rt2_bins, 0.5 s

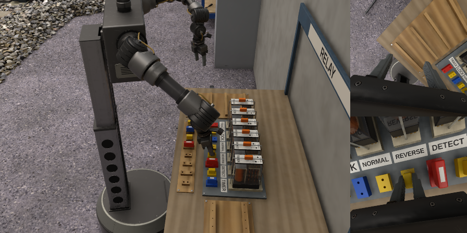R 416 -257 38, 30 -7 -95, -21 -98 0, 17. L 454 291 267, 9 4 -99, 38 -93 0, 71. Base. Camera 102 -1559 1255, 8 80 -60, 99 -12 -3

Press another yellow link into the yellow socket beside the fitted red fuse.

0 128 128 122 128 128 128 237 128 128 128 128 128 128 91 128 128 128
